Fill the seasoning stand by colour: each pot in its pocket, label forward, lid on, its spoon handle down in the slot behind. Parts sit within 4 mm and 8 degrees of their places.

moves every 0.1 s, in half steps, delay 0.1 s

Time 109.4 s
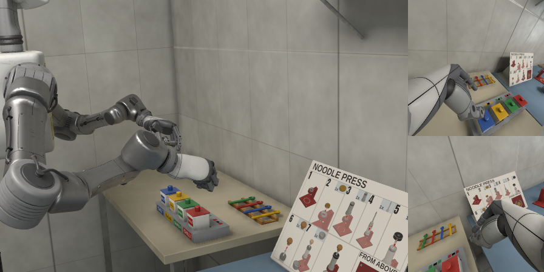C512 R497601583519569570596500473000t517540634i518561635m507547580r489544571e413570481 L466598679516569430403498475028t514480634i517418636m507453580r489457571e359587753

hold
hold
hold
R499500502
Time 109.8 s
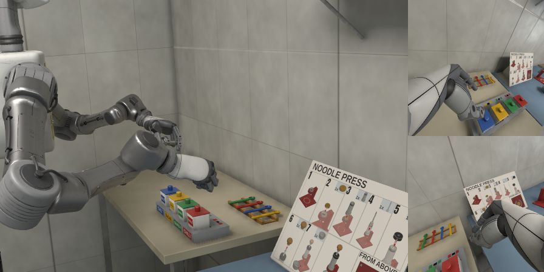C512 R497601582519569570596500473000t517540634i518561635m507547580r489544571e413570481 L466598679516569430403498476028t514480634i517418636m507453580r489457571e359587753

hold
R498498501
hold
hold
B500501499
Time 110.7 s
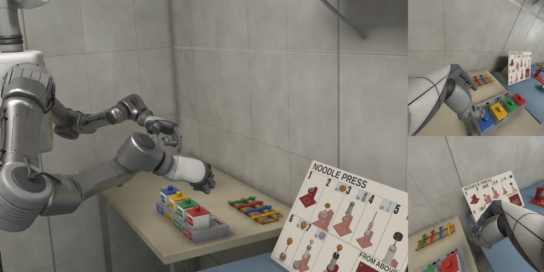C512 R494601581522569569595501469000t517540634i518561635m507547580r489544571e408570483 L466598678514569429402498479028t514480634i517418636m507453580r489457571e360587755

B492554451
B492559445
B492561443
B492558446
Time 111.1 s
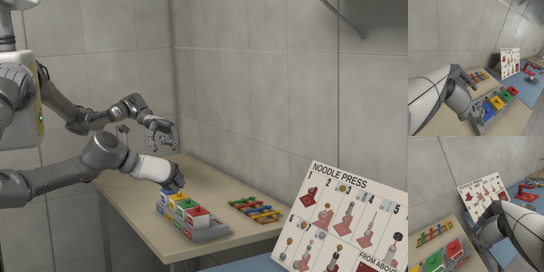C512 R471600582533569564589500454000t517540634i518561635m507547580r489544571e369570500 L461598683501569428400498496028t514480634i517418636m507453580r489457571e371587777

B493553451
B494544459
B495532470
B497518483
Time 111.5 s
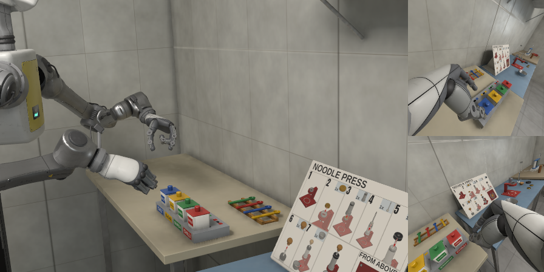C512 R458600585541569560583500444000t517540634i518561635m507547580r489543571e348570513 L459598686493569428400498508028t514480634i517418636m507453580r489457571e380587788

hold
R500502492
hold
hold
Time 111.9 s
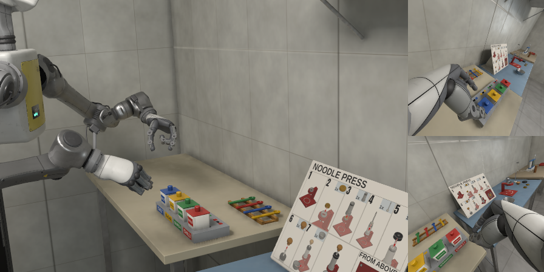C512 R456601584542569559581500442000t517540634i518561635m507547580r489544571e343570517 L459598685492569428400498510028t514480634i517418636m507453580r489457571e383587791

hold
hold
hold
hold
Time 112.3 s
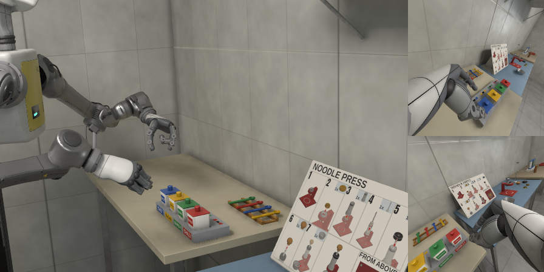C512 R456601585542569559582500442000t517540634i518561635m507547580r489544571e343570517 L459598686492569428400498509028t514480634i517418636m507453580r489457571e382587791

R517502511498504501500t499498500i499502500
R538508526494508505500t499495500i499506500
R561514541491512508500t499492500i499509500
R579518550488514511500t498490500i499511500e636556540
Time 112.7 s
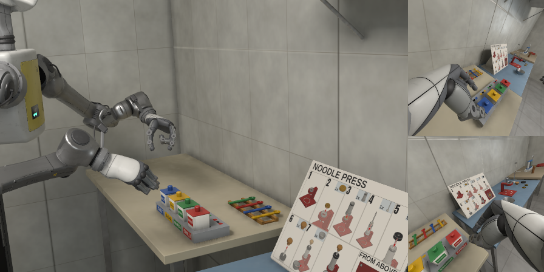C512 R463603589543572554578501438004t516536634i517566635m507547580r489544571e355578520 L459598685492569428400498509028t514480634i517418636m507453580r489457571e382587791

R587518559488516513500t498489500i499511501e650556557
R591520560488516513500t498490500i499510501e647552573
R589522560486516513500i500506500e638546583
R589524560486518513500e630536591
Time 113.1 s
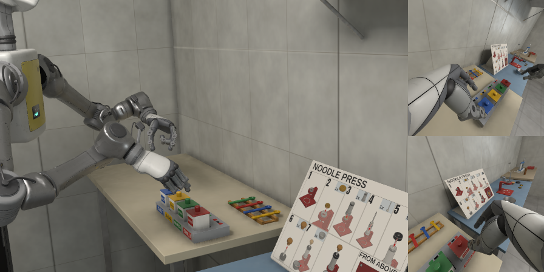C512 R483608601541581542570502429023t514524634i516578636m507547580r489544571e386589534 L459598685492569428400498509028t514480634i517418636m507453580r489457571e382587791

R589526560488518513500e622526596
R589526560488516513500e610514599
R589530560490516514500e603506602
R587532557490516512500e594498605
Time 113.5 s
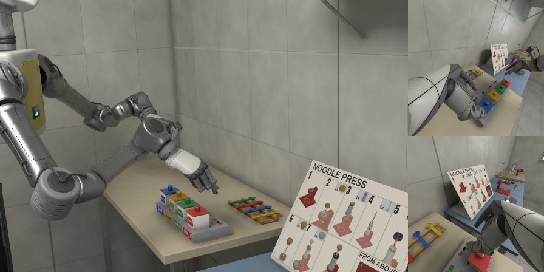C512 R503615613537588530561502420024t514523634i516579635m507547580r489544571e410592555 L459598686492569428400498509028t514480634i517418636m507453580r489457571e382587791

R588534555490518512500e587492609
R589536553490518512500e584482612
R589538553490516514500e577472619
R587540553490516512500e571466625
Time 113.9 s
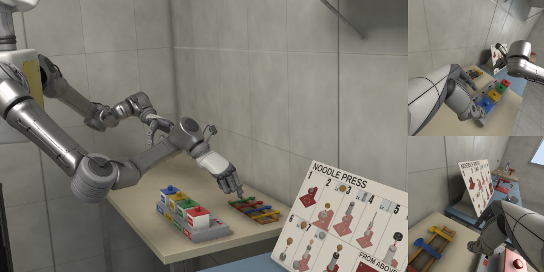C512 R522623625530593519550501414024t514523634i516579635m507547580r489544571e428589579 L459598686492569428400498509028t514480634i517418636m507453580r489457571e382587791

R576546547493516510500e559464624
R562552537495512509500e543466615
R538546520496508505500e523476584
R513538506
